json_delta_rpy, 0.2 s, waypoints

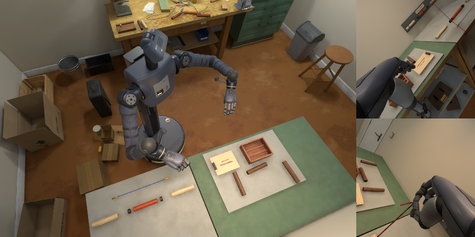R 570 -272 1187, 45 16 -88, 83 28 48, 0, tips 17 41 107, 19 51 108, 6 45 63, -10 43 56, -22 42 51. L 476 245 1055, 16 -20 -97, -59 77 -26, 96, tips 15 12 123, 21 -106 124, 4 -106 125, -13 -107 122, -28 -104 102. Base. Camera 739 -503 2170, -34 36 -87, 72 69 0

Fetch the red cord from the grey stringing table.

{"right": {"position": {"x": 3.2, "y": 2.3, "z": 53.3}, "rotation": {"roll": 0.9, "pitch": -3.2, "yaw": 0.5}, "thumb": {"thumb_x": 3.9, "thumb_y": 21.3, "thumb_z": -16.2}, "index": {"index_x": 3.8, "index_y": -17.6, "index_z": -14.2}, "middle": {"middle_x": 0.0, "middle_y": -0.2, "middle_z": 0.7}, "ring": {"ring_x": -0.1, "ring_y": 0.3, "ring_z": -0.2}, "little": {"little_x": 0.4, "little_y": 0.0, "little_z": 0.0}}, "left": {"position": {"x": 0.2, "y": -0.2, "z": 0.1}}}
